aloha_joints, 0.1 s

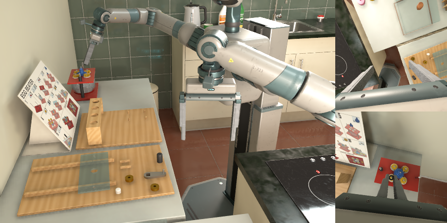R joints 122 78 -111 105 -95 78 35, 598 -549 199, 41 -6 -91, -14 -99 0, 16. L joints 130 80 -101 118 110 -111 106, 413 474 264, 0 0 -100, 91 -42 0, 128. Torso joints 663. Base. Camera 807 1164 743, -33 -83 -46, -93 37 -1
[2.261, 1.393, -1.764, 2.060, 1.919, -1.937, 1.858, 1.00, 2.124, 1.364, -1.930, 1.830, -1.660, 1.359, 0.609, 0.12, 0.663, 0.000, 0.000, 0.000]

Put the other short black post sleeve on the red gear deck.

[2.260, 1.394, -1.765, 2.061, 1.917, -1.936, 1.858, 1.00, 2.126, 1.401, -1.927, 1.670, -1.636, 1.352, 0.412, 0.00, 0.664, 0.000, 0.000, 0.000]
